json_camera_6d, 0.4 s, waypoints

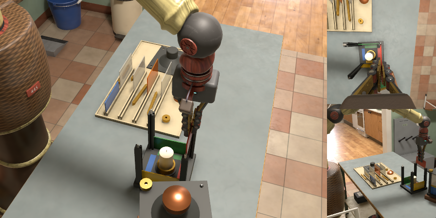R 68 42 869, 1 64 77, 97 19 -16, 2. Base. Camera 881, 2 -69 -72
{"arm": {"position": [0.068, 0.042, 0.869], "rotation": [0.247, -0.749, 0.614, 0.969, 0.187, -0.162], "gripper": 0.002}, "base": [0.000, 0.000, 0.000]}

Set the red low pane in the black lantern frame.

{"arm": {"position": [0.068, 0.045, 0.880], "rotation": [0.250, -0.695, 0.674, 0.968, 0.188, -0.166], "gripper": 0.000}, "base": [0.000, 0.000, 0.000]}
